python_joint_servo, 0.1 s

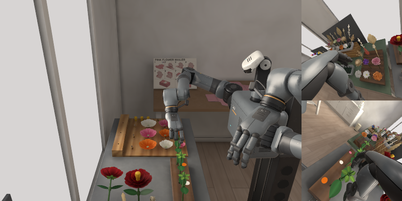R joints 85 63 -65 125 113 -57 -19, 433 21 206, 1 0 -100, -10 100 0, 26, tips 17 17 108, 27 76 109, 6 44 75, -13 40 66. L joints 106 136 -58 103 -84 107 -155, 299 478 472, 1 0 -100, -82 -58 -1, 96, tips 17 13 122, 29 -106 123, 6 -107 125, -18 -107 121. Torso joints 584. Base. Camera 594 1067 910, -3 -91 -42, -100 4 -1
right.servo_j([1.479, 1.105, -1.143, 2.178, 1.972, -0.988, -0.332])
right.gripper.move(0.026)
right.move_thumb(0.017, 0.017, 0.108)
right.move_index(0.027, 0.076, 0.109)
right.move_middle(0.006, 0.044, 0.075)
right.move_ring(-0.013, 0.040, 0.066)
left.servo_j([1.857, 2.365, -1.008, 1.804, -1.474, 1.865, -2.702])
left.gripper.move(0.096)
left.move_thumb(0.017, 0.013, 0.122)
left.move_index(0.029, -0.106, 0.123)
left.move_middle(0.006, -0.107, 0.125)
left.move_ring(-0.018, -0.107, 0.121)
torso.move(0.584)
base.move(0.000, 0.000, 0.000)

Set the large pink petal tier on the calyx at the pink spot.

right.gripper.move(0.027)
right.move_thumb(0.017, 0.016, 0.108)
right.move_ring(-0.013, 0.041, 0.066)
